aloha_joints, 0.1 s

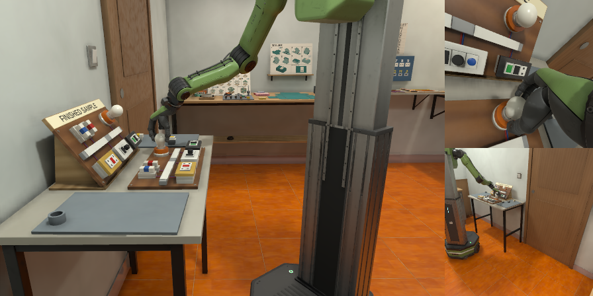R joints -9 36 81 -64 81, 365 -507 882, -1 1 -100, 31 -95 -1, 51, tips 15 14 125, 24 80 125, 6 79 125, -10 40 66. Torso joints 910. Base. Camera 901 622 1200, -57 -77 -28, -80 60 -1
[-0.156, 0.636, 1.418, -1.111, 1.407, 0.53, 0.015, 0.014, 0.125, 0.024, 0.080, 0.125, 0.006, 0.079, 0.125, -0.010, 0.040, 0.066, 0.910, 0.000, 0.000, 0.000]

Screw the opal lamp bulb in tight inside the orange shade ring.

[-0.153, 0.636, 1.414, -1.109, 1.407, 0.53, 0.015, 0.013, 0.124, 0.024, 0.080, 0.125, 0.006, 0.079, 0.125, -0.010, 0.041, 0.066, 0.910, 0.000, 0.000, 0.000]
